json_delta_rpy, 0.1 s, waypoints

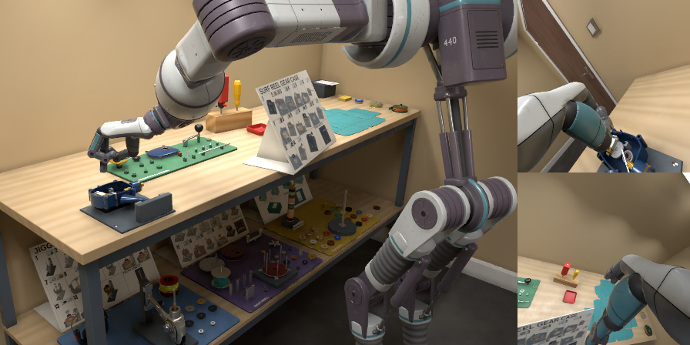R 597 68 567, 0 0 -100, 100 0 0, 119, tips 21 -14 152, 30 130 154, 6 130 155. L 306 817 118, 11 37 -92, -27 -88 -38, 0, tips 43 -65 106, 25 -63 155, 8 -55 101. Base. Camera -923 989 584, 83 -42 -37, -44 -90 3

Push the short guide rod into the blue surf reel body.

{"right": {"position": {"x": 0.0, "y": 0.1, "z": -0.2}, "rotation": {"roll": 0.0, "pitch": 0.1, "yaw": 0.1}, "thumb": {"thumb_x": -0.1, "thumb_y": 0.1, "thumb_z": 0.0}}, "left": {"position": {"x": -0.1, "y": -0.4, "z": 0.3}, "rotation": {"roll": -0.1, "pitch": 0.0, "yaw": -0.3}, "thumb": {"thumb_x": -11.6, "thumb_y": 10.0, "thumb_z": -4.0}, "index": {"index_x": -0.2, "index_y": 0.1, "index_z": -0.5}, "middle": {"middle_x": 0.4, "middle_y": 1.2, "middle_z": -6.5}}, "base": {"forward": -0.4, "left": 0.3, "turn_left": 0.0}}
